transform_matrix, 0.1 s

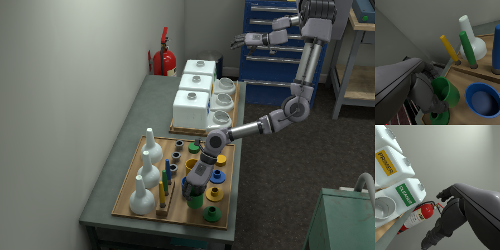R 309 -300 235, 56 -32 -77, 83 26 49, 96, tips 15 -12 123, 26 105 124, 5 106 125, -16 106 122, -40 102 103. L 428 621 116, 0 0 -100, -52 -85 0, 59, tips 15 -10 124, 24 -84 126, 5 -85 125, -11 -40 61, -27 -37 55. Base. Camera 286 1572 1234, 13 -76 -63, -99 -16 -1
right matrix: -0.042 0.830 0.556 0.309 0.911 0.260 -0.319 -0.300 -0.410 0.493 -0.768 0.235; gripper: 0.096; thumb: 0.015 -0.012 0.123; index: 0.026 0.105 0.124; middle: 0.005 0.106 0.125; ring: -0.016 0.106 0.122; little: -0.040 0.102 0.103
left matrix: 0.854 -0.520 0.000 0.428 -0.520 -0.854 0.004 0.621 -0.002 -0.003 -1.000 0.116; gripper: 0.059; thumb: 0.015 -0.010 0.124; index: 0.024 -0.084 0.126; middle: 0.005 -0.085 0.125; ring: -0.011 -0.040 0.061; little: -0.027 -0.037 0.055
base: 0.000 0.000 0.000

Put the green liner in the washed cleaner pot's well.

right matrix: -0.042 0.830 0.556 0.309 0.911 0.260 -0.320 -0.300 -0.410 0.493 -0.767 0.235
left matrix: 0.923 -0.386 -0.001 0.414 -0.386 -0.923 0.004 0.623 -0.002 -0.003 -1.000 0.166; gripper: 0.044; thumb: 0.016 -0.023 0.123; index: 0.024 -0.078 0.125; middle: 0.005 -0.077 0.124; ring: -0.011 -0.041 0.058; little: -0.027 -0.038 0.054
